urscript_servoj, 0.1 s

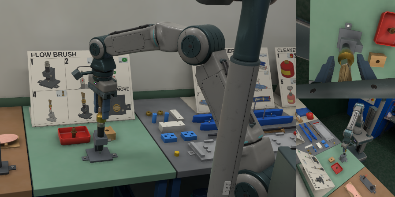R joints -38 31 7 79 -5 70 107, 480 386 175, 1 -1 -100, 88 47 0, 44. Torso joints 490. Base. Camera -717 409 730, 91 -13 -38, -11 -99 8
servoj([-0.6688, 0.5497, 0.1204, 1.3816, -0.0801, 1.2179, 1.8759])
rq_move(152)
set_torso([0.490])
set_base([0.000, 0.000, 0.0000])

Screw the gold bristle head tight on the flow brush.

servoj([-0.6629, 0.5501, 0.1304, 1.3820, -0.0861, 1.2174, 1.8371])
set_base([0.000, 0.000, -0.0007])
